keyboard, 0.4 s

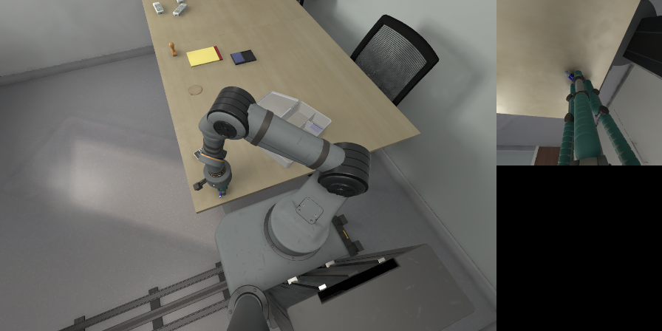R -112 861 335, 0 100 0, 97 0 -23, 20. Base. Camera 875, 0 88 47, 100 0 0

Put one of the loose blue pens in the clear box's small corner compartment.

> x9
